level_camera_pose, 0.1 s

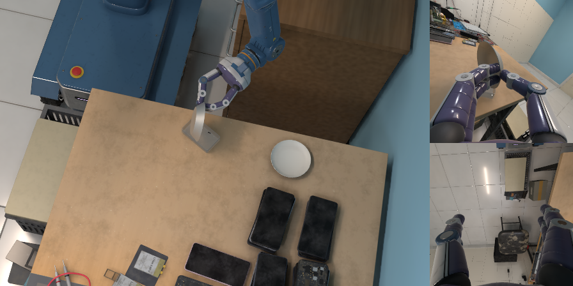R -583 1171 710, 0 100 0, 98 0 -21, 126, tips 0 -75 146, 12 74 147, -12 74 147. L 58 1448 719, -71 9 -70, -69 -30 66, 0, tips 0 5 143, 12 -9 146, -12 -9 146. Camera 1535, 6 92 39, 100 -6 0
R354793428500600500598500479126t500500500i500500500m500500500 L515862430429509430431470566000t500500500i500500500m500500500

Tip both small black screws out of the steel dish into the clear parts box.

L514862430430509430430471566000t500474483i500526486m500527485
